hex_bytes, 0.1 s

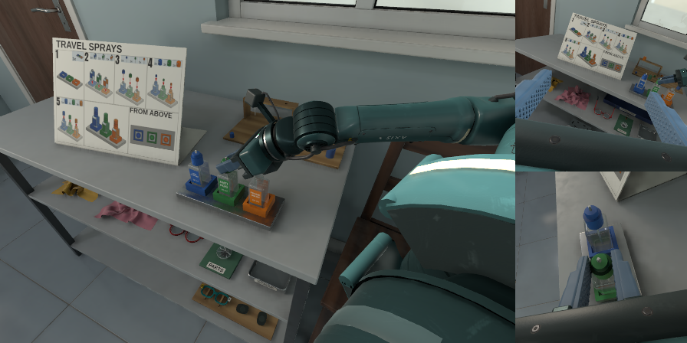R -62 319 406, -71 61 35, 44 0 90, 24. L -441 147 -56, 6 7 100, 100 -3 -6, 110. Base. Head -41 40. Camera 431, 0 64 77, 100 0 0

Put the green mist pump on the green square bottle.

8008008008008008009B7800800800800800800000800800800800800
